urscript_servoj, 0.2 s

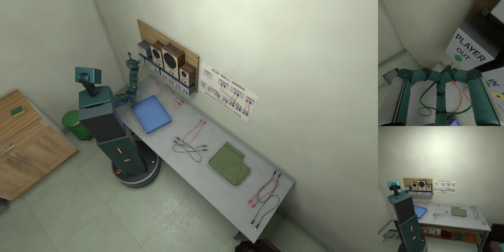R joints 41 46 106 50 -98 104, 591 -301 289, 65 -35 -67, -58 -80 -15, 0, tips 0 -10 137, 5 3 134, -9 5 138. Torso joints 555. Base. Camera -979 -355 1620, 50 -14 -86, -29 -96 0
servoj([0.7150, 0.8023, 1.8580, 0.8736, -1.7075, 1.8174])
rq_move(255)
set_thumb([0.000, -0.010, 0.137])
set_index([0.005, 0.003, 0.134])
set_middle([-0.009, 0.005, 0.138])
set_torso([0.555])
set_base([0.000, 0.000, 0.0000])

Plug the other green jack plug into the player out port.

servoj([0.7230, 0.8122, 1.8163, 0.8709, -1.6777, 1.7831])
rq_move(252)
set_thumb([0.000, 0.006, 0.125])
set_index([-0.009, -0.005, 0.121])
set_middle([0.011, -0.006, 0.119])
